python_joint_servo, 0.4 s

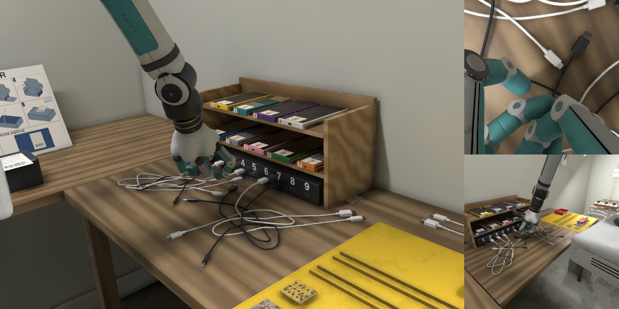R joints -4 31 122 47 15 35, 559 82 61, 27 21 -94, 28 -95 -13, 33, tips 0 -30 133, -20 6 93, 17 24 133, 13 1 119, 11 -9 119. Torso joints 692. Base. Camera 159 -779 459, 45 82 -34, 86 -50 -7
arm.servo_j([-0.065, 0.536, 2.133, 0.819, 0.266, 0.603])
arm.gripper.move(0.033)
arm.move_thumb(0.000, -0.030, 0.133)
arm.move_index(-0.020, 0.006, 0.093)
arm.move_middle(0.017, 0.024, 0.133)
arm.move_ring(0.013, 0.001, 0.119)
arm.move_little(0.011, -0.009, 0.119)
torso.move(0.692)
base.move(0.000, 0.000, 0.000)

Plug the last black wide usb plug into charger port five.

arm.servo_j([-0.034, 0.679, 1.991, 1.249, 0.300, 0.175])
arm.gripper.move(0.036)
arm.move_index(-0.020, 0.006, 0.094)
arm.move_middle(0.018, 0.024, 0.133)
arm.move_ring(0.011, -0.015, 0.102)
arm.move_little(0.018, 0.005, 0.101)
